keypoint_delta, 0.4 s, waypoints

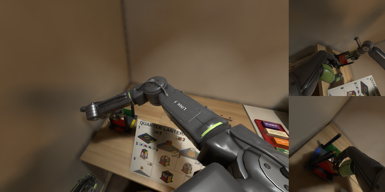R -169 558 419, 17 99 3, 32 -8 94, 0, tips 15 38 124, 24 53 126, 7 53 124, -10 43 56, -22 42 51. L -202 531 95, 62 -8 78, 75 -26 -61, 26, tips 15 -27 124, 21 -67 125, 4 -67 126, -12 -68 122, -27 -70 109. Base. Camera 682, 0 66 75, 100 0 0

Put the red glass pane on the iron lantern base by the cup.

R500528500500499500500499500t501512496i499494498m499494497r500500500l501499501 L500500500497501502504498497t500500500i500500500m500500500r500501500l500500500
